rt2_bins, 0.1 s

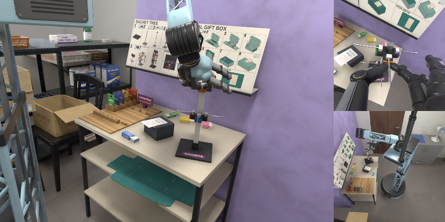R 580 14 330, 61 47 -64, 74 -63 24, 3, tips 0 -15 176, 30 101 173, 0 12 178, -30 100 174. Base. Camera 111 -694 552, 39 84 -37, 92 -39 7

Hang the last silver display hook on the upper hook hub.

0 128 127 129 128 128 128 224 128 125 128 128 136 123 128 131 128 128 137 122 128 128 128
